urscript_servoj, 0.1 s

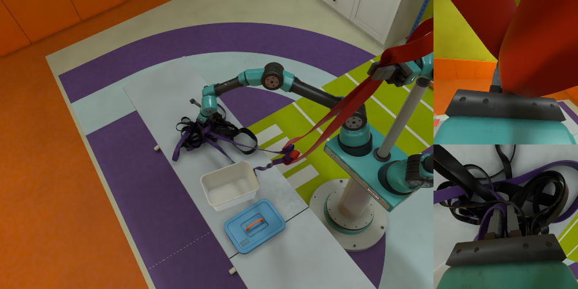R joints 44 46 59 150 -42 34, 618 -779 123, 18 -35 -92, -89 -45 -1, 10. L joints -51 14 36 131 -44 16, 438 41 1062, 94 -27 22, -27 -96 0, 11. Camera 1119 396 1805, -24 -49 -84, -82 57 -10
servoj([0.7688, 0.8031, 1.0219, 2.6147, -0.7273, 0.5912]) # right
rq_move(228) # right
servoj([-0.8908, 0.2394, 0.6293, 2.2852, -0.7668, 0.2788]) # left
rq_move(224) # left

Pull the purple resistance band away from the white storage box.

servoj([0.7426, 0.7617, 1.0666, 2.5988, -0.7603, 0.6458]) # right
rq_move(254) # right
servoj([-0.9007, 0.2854, 0.6143, 2.2741, -0.7613, 0.3073]) # left
rq_move(237) # left
